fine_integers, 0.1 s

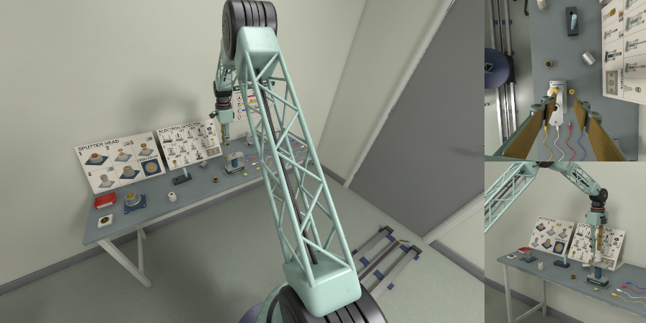R 916 -189 224, 0 0 -100, 98 -18 0, 48. Base. Camera 56 168 776, 69 -39 -61, -49 -87 0
91562,-18896,22394,-24054,-20119,-8,4797,0,0,0

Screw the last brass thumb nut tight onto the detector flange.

92392,-19250,21419,-20353,-23957,-33,4797,2,0,0
